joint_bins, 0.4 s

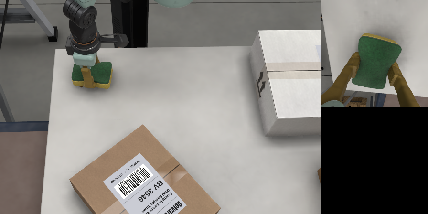R joints 91 54 104 -1 23 -127, 53 -296 26, -1 1 -100, 60 -80 -1, 50. Torso joints 796. Camera 532 -629 878, -29 39 -87, 74 67 5

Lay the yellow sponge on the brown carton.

112 144 77 129 163 144 124 128
